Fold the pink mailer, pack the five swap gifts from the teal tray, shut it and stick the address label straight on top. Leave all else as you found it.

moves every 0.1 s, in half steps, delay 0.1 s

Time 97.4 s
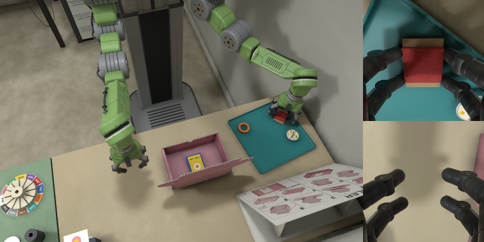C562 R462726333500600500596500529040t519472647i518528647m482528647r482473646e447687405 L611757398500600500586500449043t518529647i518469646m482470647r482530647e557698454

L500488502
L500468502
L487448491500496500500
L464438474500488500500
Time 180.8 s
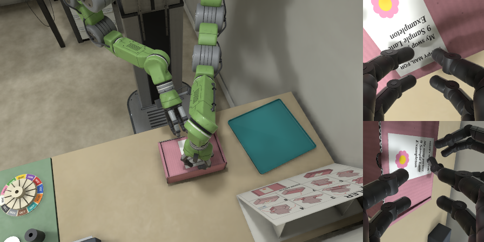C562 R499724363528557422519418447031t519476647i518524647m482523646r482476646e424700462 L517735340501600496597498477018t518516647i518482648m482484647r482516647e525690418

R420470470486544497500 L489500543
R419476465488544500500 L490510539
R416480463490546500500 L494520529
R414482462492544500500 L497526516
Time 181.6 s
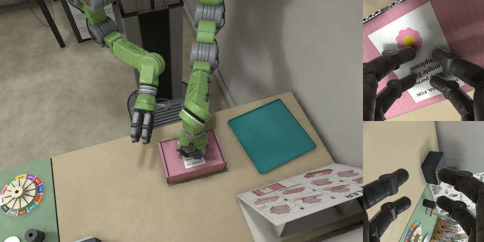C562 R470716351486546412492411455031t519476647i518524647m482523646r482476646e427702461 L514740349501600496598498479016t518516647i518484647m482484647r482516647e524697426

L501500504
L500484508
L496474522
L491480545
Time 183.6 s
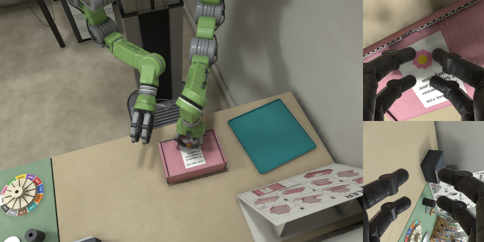C562 R470716351485546412492411455031t519476647i518524647m482523646r482476646e427702461 L514734358501600497598498478017t518516647i518483647m482483647r482516647e524696433

L570450516494500499500t500513500i500487500m500487500r500513500
L590464518491500496500t500517500i500483500m500483500r500517500
L602474519489500496500t500515500i500484500m500484500r500516500
L604480519487500495500
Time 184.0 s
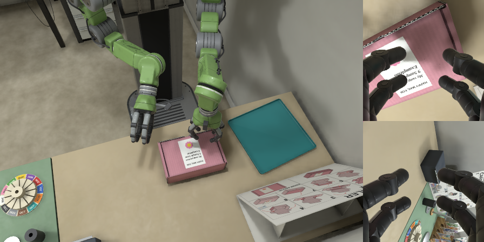C562 R470716351486545412492411455031t519476647i518524647m482523646r482476646e427702461 L531725361502599490598495479050t518534647i518468647m482467647r482532647e531695438

L604482519487500495500
L604482519487500495500
L604482519487500495500
L596484517489500496500
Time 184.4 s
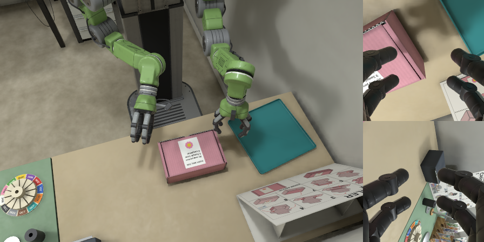C562 R470716351486545412492411455031t519476647i518524647m482523646r482476646e427702461 L551722365504598481597491479059t518538647i518462647m482462647r482537647e537697443

L561490512
L520496504498500498500
hold
hold
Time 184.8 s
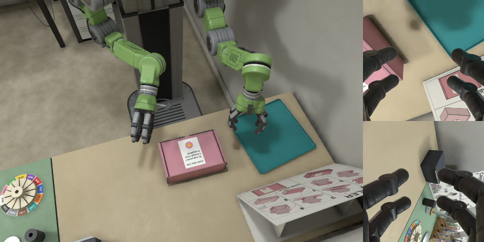C562 R470716351485545412492411455031t519476647i518524647m482523646r482476646e427702461 L562720366506597477597489479059t518538647i518462647m482462647r482538647e541698445

hold
hold
hold
L498498502
Le497476516
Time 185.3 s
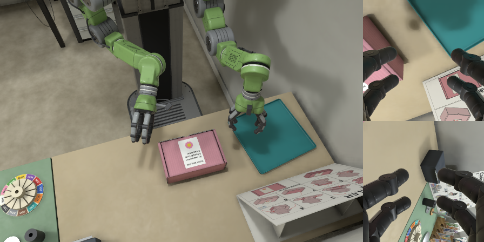C562 R470716351485545412492411455031t519476647i518524647m482523646r482476646e427702461 L562720366506597477597489479059t518538647i518462647m482462647r482538647e541698445

hold
hold
hold
hold
Le496488509
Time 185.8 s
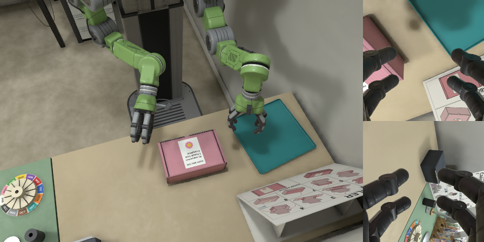C562 R470716351485545412492411455031t519476647i518524647m482523646r482476646e427702461 L561720366506597477597489479059t518538647i518462647m482462647r482538647e541697446

Re500502500 Le498482512
hold
hold
hold
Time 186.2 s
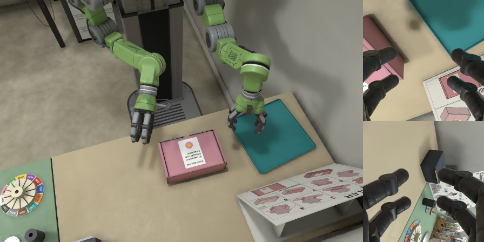C562 R470716351485545412492411455031t519476647i518524647m482523646r482476646e427702461 L561720366506597477597489479059t518538647i518462647m482462647r482538647e540694447

hold
hold
hold
hold
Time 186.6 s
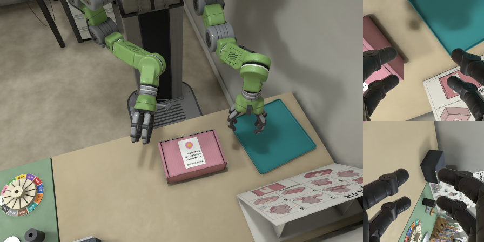C562 R470716351485545412492411455031t519476647i518524647m482523646r482476646e427702461 L561720366506597477597489479059t518538647i518462647m482462647r482538647e540695447

hold
hold
hold
hold
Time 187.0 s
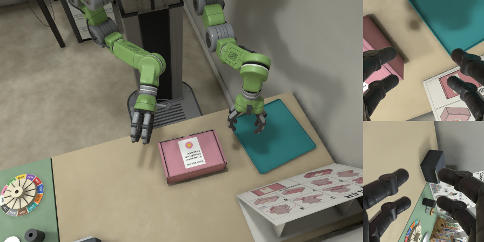C562 R470716351485545412492411455031t519476647i518524647m482523646r482476646e427702461 L561720366506597477597489479059t518538647i518462647m482462647r482538647e540695447

done
